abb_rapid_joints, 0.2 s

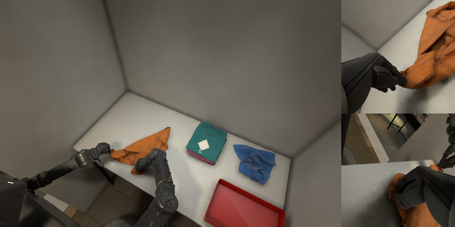R joints 53 9 -78 49 99 -68 -94, 472 17 14, -1 3 -100, -52 85 3, 0, tips 14 38 101, 17 50 105, 3 50 105, -11 46 102, -24 47 92. L joints -5 36 -22 117 -3 -62 49, 456 243 73, 17 3 -98, -97 -16 -18, 0, tips 11 -43 103, 20 -36 103, 3 -46 107, -10 -38 102, -23 -40 92. Torso joints 821. Base. Camera 202 -333 1069, 54 31 -78, 48 -88 -1
T_ROB_R: MoveAbsJ [52.7,8.6,-77.9,49.5,98.9,-68.1,-94.3], vmax, fine, tool0;
T_ROB_R: g_MoveTo 0.0;
T_ROB_R: Set_thumb [13.6,38.1,101.2];
T_ROB_R: Set_index [16.6,50.2,104.6];
T_ROB_R: Set_middle [2.8,50.3,104.7];
T_ROB_R: Set_ring [-10.8,46.2,101.8];
T_ROB_R: Set_little [-23.6,47.4,91.6];
T_ROB_L: MoveAbsJ [-5.0,35.8,-22.2,117.5,-3.4,-62.2,49.4], vmax, fine, tool0;
T_ROB_L: g_MoveTo 0.0;
T_ROB_L: Set_thumb [11.4,-42.5,103.4];
T_ROB_L: Set_index [20.0,-35.9,103.3];
T_ROB_L: Set_middle [3.0,-46.2,107.2];
T_ROB_L: Set_ring [-10.2,-38.5,102.3];
T_ROB_L: Set_little [-22.8,-39.8,91.7];
Set_torso [821.0];
Set_base [0.0,0.0,0.0];

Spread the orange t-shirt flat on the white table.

T_ROB_R: MoveAbsJ [52.8,9.8,-77.5,51.2,99.2,-68.5,-93.0], vmax, fine, tool0;
T_ROB_R: Set_thumb [14.7,49.8,96.0];
T_ROB_R: Set_index [16.6,39.6,101.0];
T_ROB_R: Set_middle [3.3,45.0,102.5];
T_ROB_R: Set_ring [-10.6,45.1,101.7];
T_ROB_R: Set_little [-23.1,46.9,91.6];
T_ROB_L: MoveAbsJ [-5.0,35.8,-22.2,117.6,-3.4,-62.3,49.4], vmax, fine, tool0;
T_ROB_L: Set_thumb [15.0,-61.2,93.9];
T_ROB_L: Set_index [16.5,-30.4,100.2];
T_ROB_L: Set_middle [3.7,-35.8,101.9];
T_ROB_L: Set_ring [-10.1,-39.1,102.2];
T_ROB_L: Set_little [-22.7,-39.8,91.7];
